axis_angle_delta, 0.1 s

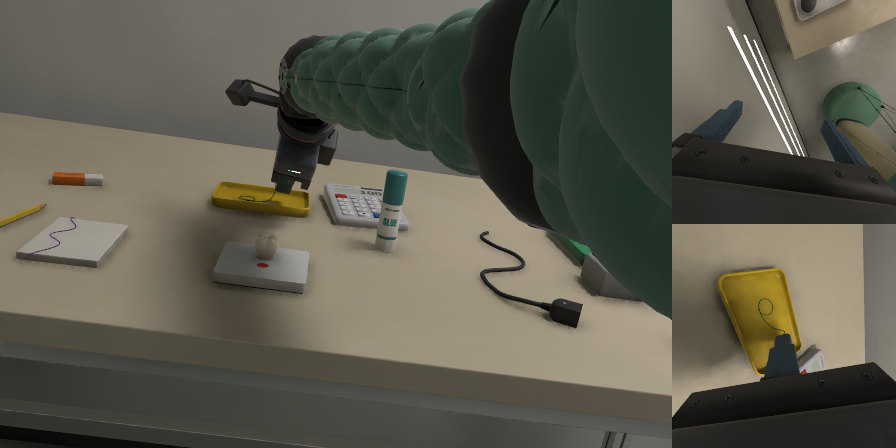R 1005 439 36, 45 48 -75, 64 42 65, 0. L 261 764 233, 0 0 -100, 0 -100 0, 110. Camera 319 -72 256, 81 50 -30, 56 -82 14

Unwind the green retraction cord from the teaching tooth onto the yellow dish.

right position: 0.0 0.0 -0.5; rotation: -0.04 -0.77 -0.64 0.1
left position: 0.0 0.0 0.0; rotation: 0.65 -0.74 -0.19 0.1
